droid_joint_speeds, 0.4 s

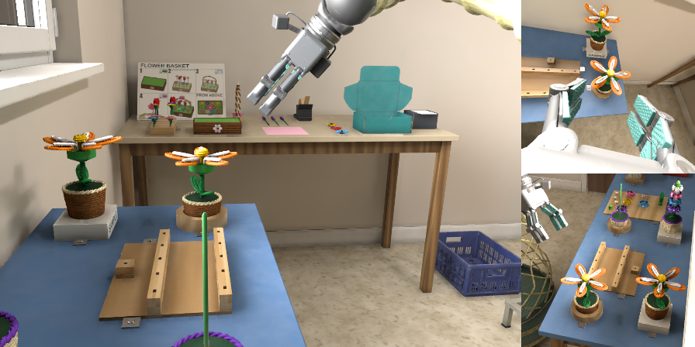R joints 142 68 41 142 60 70 80, 606 -312 274, 64 -11 -76, -8 -99 7, 80. Torso joints 627. Camera 516 585 377, 10 -96 -27, -99 -11 2

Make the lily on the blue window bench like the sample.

done
